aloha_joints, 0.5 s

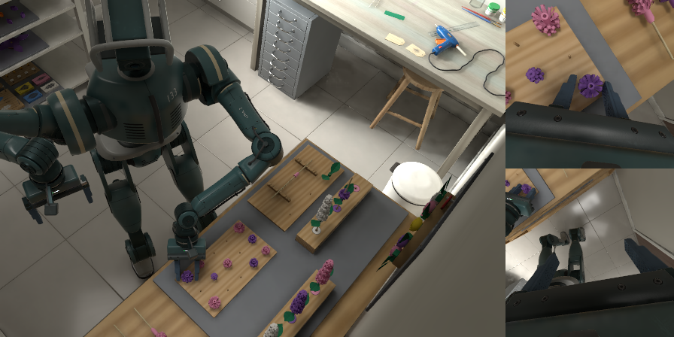R joints -1 122 30 117 -49 97 -141, 313 -314 385, 0 0 -100, 0 -100 0, 110. L joints 83 7 -111 93 -132 57 77, 479 -83 38, 47 -25 -85, -47 -88 0, 44. Torso joints 377. Base. Camera 980 -279 1369, -46 35 -82, 51 85 8
[1.447, 0.115, -1.941, 1.615, -2.308, 0.989, 1.342, 0.40, -0.026, 2.127, 0.524, 2.040, -0.854, 1.691, -2.467, 1.00, 0.377, 0.000, 0.000, 0.000]

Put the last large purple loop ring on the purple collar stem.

[1.457, 0.118, -1.933, 1.622, -2.293, 0.995, 1.334, 0.28, -0.026, 2.127, 0.524, 2.040, -0.854, 1.691, -2.467, 1.00, 0.377, 0.000, 0.000, 0.000]
